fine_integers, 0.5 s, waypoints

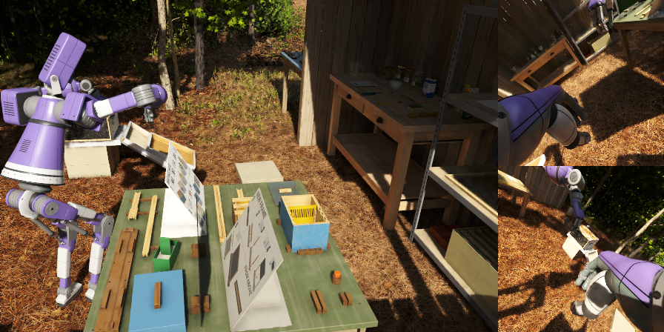R 495 -251 213, 7 11 -99, 55 83 13, 29, tips 15 24 124, 23 69 125, 6 69 125, -10 40 67. L 562 112 178, 0 0 -100, -52 85 0, 20, tips 15 -30 125, 23 -65 125, 6 -64 125, -10 -40 66. Base. Camera -1293 -1579 988, 84 33 -44, 37 -93 1
49463,-25103,21309,8893,29672,1985,2949,1509,2438,12392,2341,6881,12488,606,6893,12486,-997,4015,6655,56158,11154,17759,-8461,30226,2,1974,1494,-2953,12474,2336,-6450,12542,622,-6404,12485,-995,-4045,6610,0,0,0

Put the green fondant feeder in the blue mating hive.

49513,-25149,21281,8897,29660,2023,2981,1513,2413,12397,2341,6896,12491,605,6909,12492,-996,4015,6664,56213,11111,17741,-8460,30236,39,1985,1489,-2956,12477,2334,-6455,12540,620,-6409,12451,-997,-4044,6620,-7786,-1756,1810
